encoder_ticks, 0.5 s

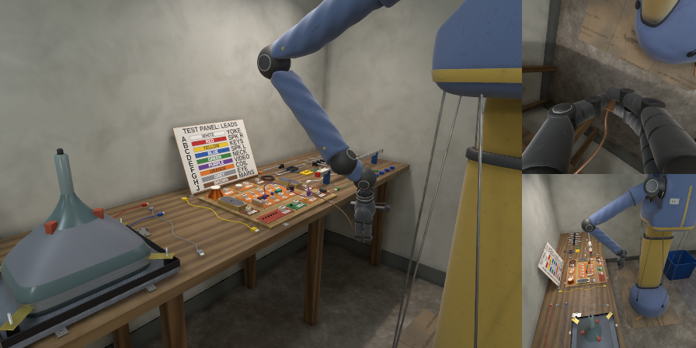R joints 24 65 -120 113 -25 -46 95, -49 -437 652, -33 -11 -94, 84 42 -34, 0, tips 0 -11 176, 15 3 175, -15 15 179. Torso joints 922. Base. Camera 960 195 1232, -59 -75 -29, -78 62 0
2326,2785,688,3339,1761,1526,3126,0,0,-11,176,15,3,175,-15,15,179,922,0,0,2048

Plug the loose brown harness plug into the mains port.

2319,2768,692,3336,1755,1517,3140,0,0,-2,172,15,2,175,-15,0,173,922,0,0,2048
